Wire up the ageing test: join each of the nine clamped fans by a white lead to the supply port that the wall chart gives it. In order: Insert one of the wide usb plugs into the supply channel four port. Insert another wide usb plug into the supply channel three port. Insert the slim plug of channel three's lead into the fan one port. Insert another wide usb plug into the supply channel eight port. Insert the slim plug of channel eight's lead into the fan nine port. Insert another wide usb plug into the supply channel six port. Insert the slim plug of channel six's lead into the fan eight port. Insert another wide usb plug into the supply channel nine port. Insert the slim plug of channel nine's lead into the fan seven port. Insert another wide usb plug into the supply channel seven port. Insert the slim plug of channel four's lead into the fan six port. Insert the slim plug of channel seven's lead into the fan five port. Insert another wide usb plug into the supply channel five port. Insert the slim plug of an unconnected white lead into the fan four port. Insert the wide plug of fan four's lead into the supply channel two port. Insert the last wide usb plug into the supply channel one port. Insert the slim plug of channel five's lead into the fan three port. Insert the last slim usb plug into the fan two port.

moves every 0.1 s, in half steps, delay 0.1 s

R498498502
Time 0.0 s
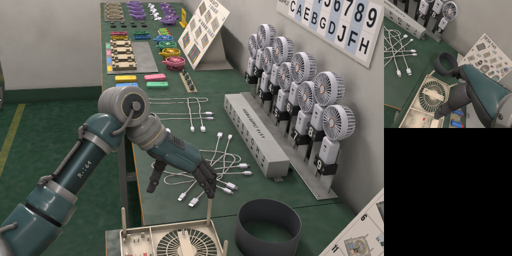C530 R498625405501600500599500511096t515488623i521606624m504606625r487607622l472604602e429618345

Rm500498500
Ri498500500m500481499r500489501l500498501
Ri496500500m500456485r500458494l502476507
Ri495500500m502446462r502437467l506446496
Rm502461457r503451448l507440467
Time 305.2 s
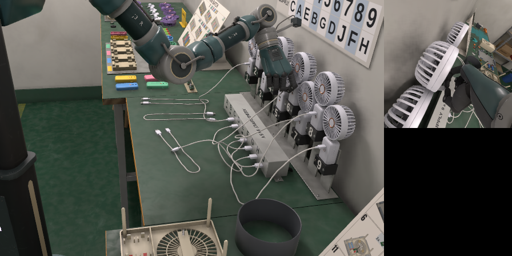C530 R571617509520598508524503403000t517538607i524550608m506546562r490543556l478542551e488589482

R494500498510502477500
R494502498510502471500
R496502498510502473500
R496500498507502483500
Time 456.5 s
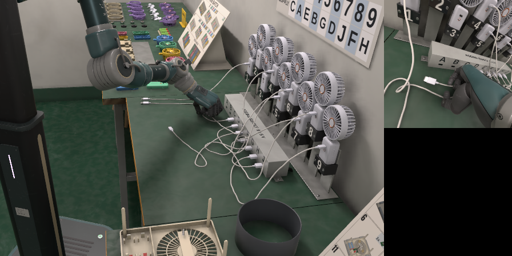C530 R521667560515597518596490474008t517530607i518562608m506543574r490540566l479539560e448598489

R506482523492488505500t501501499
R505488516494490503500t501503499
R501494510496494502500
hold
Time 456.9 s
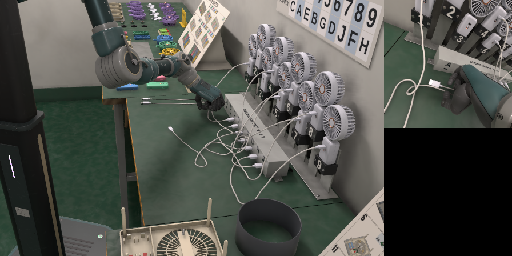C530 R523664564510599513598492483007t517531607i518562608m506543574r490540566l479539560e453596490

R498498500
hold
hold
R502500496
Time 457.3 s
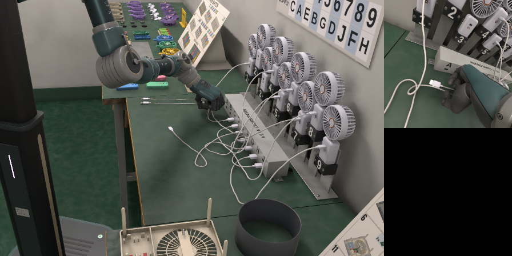C530 R522664564510599513598493483006t517532607i518562608m506543574r490540566l479539560e454596491

R506500495502500500500
R509500493504498500500
R509500493
R507500493502498500500
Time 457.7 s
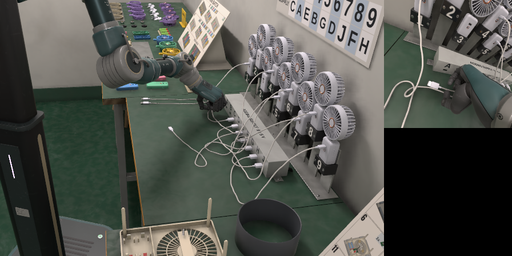C530 R524664563509599515598493484006t517532607i518562608m506543574r490540566l479539560e454596490

R507500493502498500500
R509500493504498500500
R509502493e513492493
R504504494
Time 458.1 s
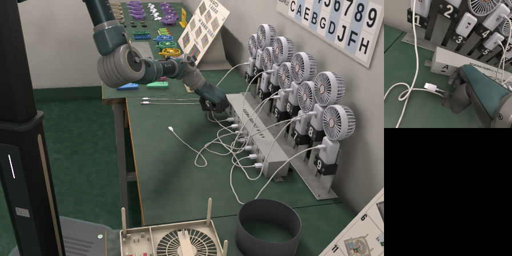C530 R526664562509598517599494485006t517532607i518562608m506543574r490540566l479539560e455595488

R500506498
R498508500
R498510502
R498508502
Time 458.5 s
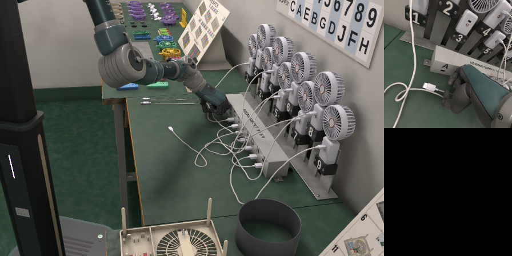C530 R527666561509598517599494485006t517532607i518562608m506543574r490540566l479539560e456594488

R498508500
R498506500i500501500
R498506500
R498506500
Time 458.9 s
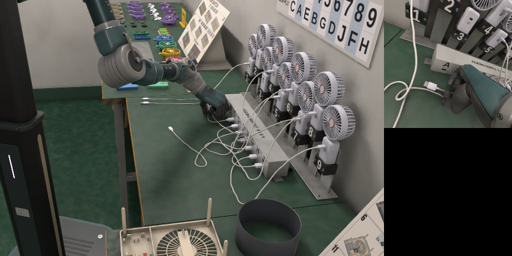C530 R527667561509598517599494485006t517532606i518562608m506543574r490540566l479539560e455595489

R498498500
hold
hold
hold
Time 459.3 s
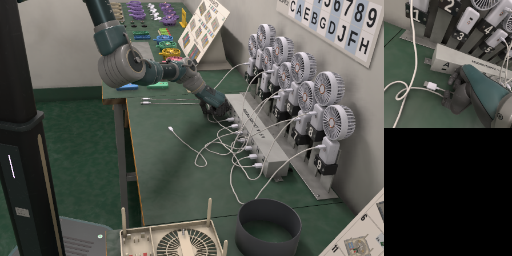C530 R527667561509598517599494485006t517532607i518562608m506543574r490540566l479539560e455595489

hold
hold
R496498506
R491498509
R489498513
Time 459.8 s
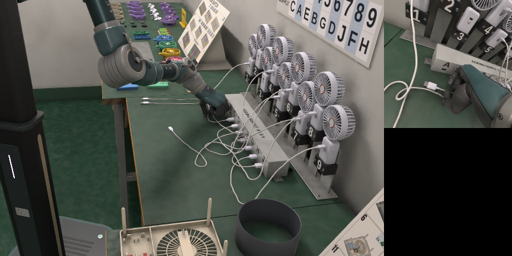C530 R527667561509598517599494485006t517532607i518562608m506543574r490540566l479539560e455595489

R489498515
R493498517
R497498516
R497500514
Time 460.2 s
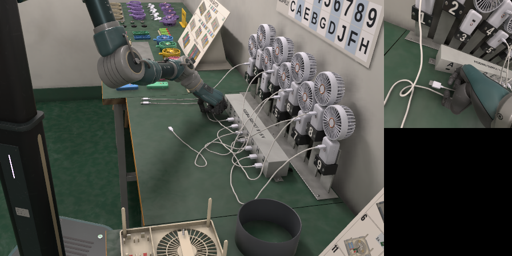C530 R525667565509598517599494485006t517532607i518563608m506543574r490540566l479539560e455596491

R497500512
R497500508
hold
hold
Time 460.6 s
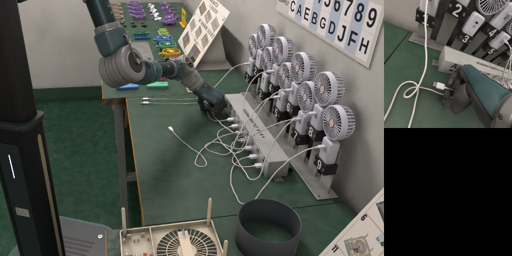C530 R525667567509598517599494485006t517532607i518563608m506543574r490540566l479539560e455597493

R498500504501508506500
R499500506501516508500t501499500
R500502504501512506500
R498504502
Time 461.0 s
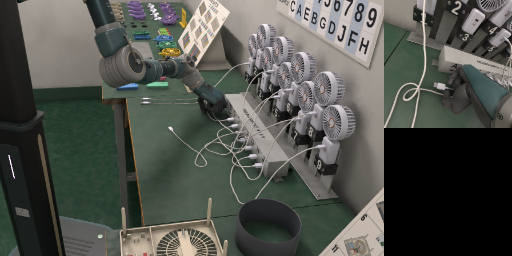C530 R525667568506598517598497479006t517532606i518563608m506543574r490540566l479539560e455598495

hold
hold
Rt500502501i500497500
R498502500t500504501i501495500
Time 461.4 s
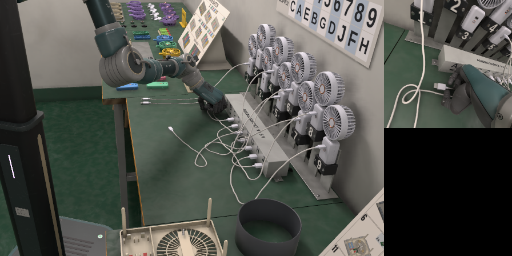C530 R525668568505598518597499478006t518532606i518563608m506543574r490540566l479539560e455598496

Ri501495500
Rt500503500i501495500
Ri500495500
Rt500503500i500495500
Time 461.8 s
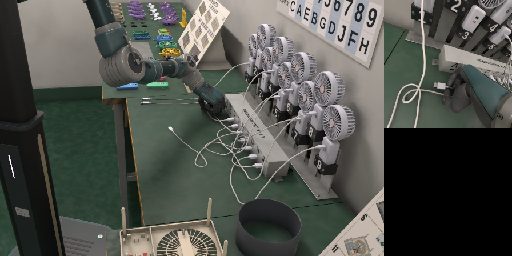C530 R524668568505598517597499478000t518535607i519557608m506543574r490540566l479539560e454598496

Ri501495499
Rt500503500i501495499
Rt500499499i500498499
Rt500504497i500495497m500500499r500500499l500500499
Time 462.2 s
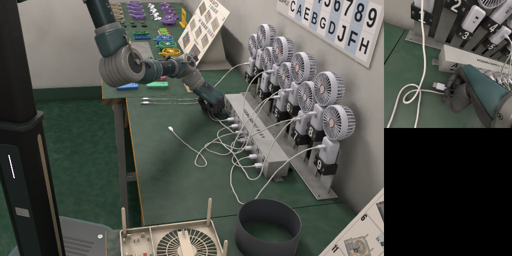C530 R524668568505598517597499478000t518537607i520552608m506543574r490540566l479539560e454598496

Rt500505497i501495497m500500498l500500498
R498492500t500506498i501495497m500500498r500500498
R496484500i501495497m500500498r500500498l500501498
R496478500t500507497i501494497m500500497r500500497l501501498
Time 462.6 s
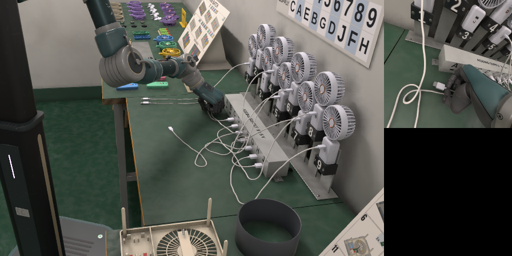C530 R524667568505598517597499478000t518537606i519551608m506543572r490540564l479539558e454598496

R496476500t501508496i502493496m500500497l501501498
R496474500i502492495m500500497r500500497l500500498
R494474499t501509496m500500497l500500498
R496484500t500506497i498494496m500501498r499501498
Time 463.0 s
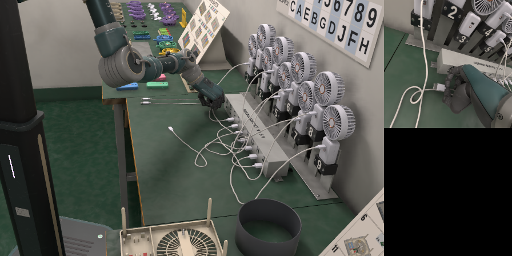C530 R524663568505598517597499478000t518537606i522550608m506543569r490540561l479540555e454597494

R498494500t502505498i501495497e508496497
Rt502506497r500501500
hold
Rt502505498m500500501r500500501l500500501
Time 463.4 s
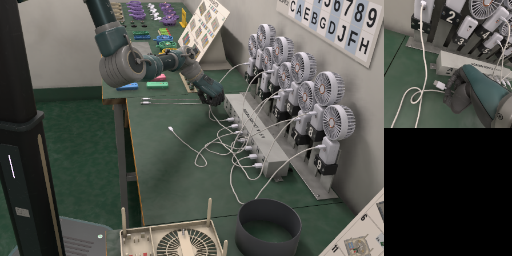C530 R524661568506598517597498478000t516537606i519551608m506544567r490541560l479540554e455597493

hold
R496498496500508500500
R497498492500520502500
R497498484500536504500m500500502r500500501
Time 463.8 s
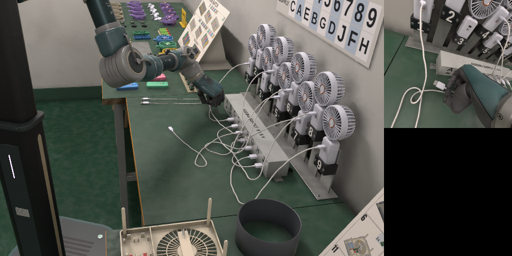C530 R524661568506598517597499476000t516537606i519551608m506544567r490541561l478540555e455597493

R498498476499554506500
R498496472499566506500e481522555
R499496470499570506500m500500501l501500501e487518559
R499498468499570506500e491516559
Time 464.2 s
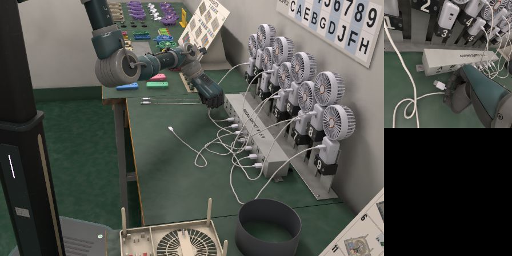C530 R524660563508599515582503443000t516537606i519551608m506544569r490541561l478540555e450602502

R497498468501570506500r500500501e495512560
R503502470503568506500m500500501
R510510471504564504500
R514514477502550504500l500500501
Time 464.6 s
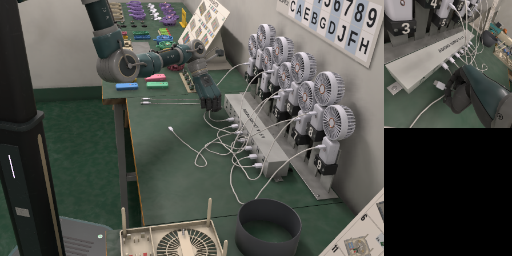C530 R524660556510599512543507410000t516537606i519551608m507544570r490541562l479540556e448604514

R515516487500528502500
R510512495500512500500
Rl500500499
hold
